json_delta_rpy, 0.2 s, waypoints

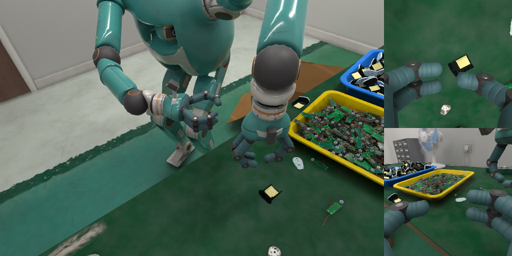R 423 395 120, -29 96 0, 96 29 0, 42, tips 0 -30 130, 12 29 130, -12 29 130. L 517 539 94, -1 -1 -100, -55 84 0, 15, tips 0 18 129, 12 -15 130, -12 -15 130. Camera 889 628 545, -60 -42 -68, -51 86 -8

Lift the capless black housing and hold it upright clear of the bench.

{"right": {"position": {"x": 0.3, "y": -0.1, "z": 0.2}, "rotation": {"roll": -0.1, "pitch": -0.3, "yaw": -0.1}, "grip": 0.34, "thumb": {"thumb_x": 0.0, "thumb_y": -0.2, "thumb_z": -0.1}, "index": {"index_x": 0.0, "index_y": 1.0, "index_z": 0.1}, "middle": {"middle_x": 0.0, "middle_y": 1.0, "middle_z": 0.1}}, "left": {"position": {"x": 22.2, "y": 20.7, "z": -33.1}, "rotation": {"roll": 0.0, "pitch": 0.1, "yaw": 29.7}, "thumb": {"thumb_x": 0.0, "thumb_y": -1.4, "thumb_z": -0.7}, "index": {"index_x": 0.0, "index_y": -0.4, "index_z": 0.4}, "middle": {"middle_x": 0.0, "middle_y": -0.4, "middle_z": 0.4}}}
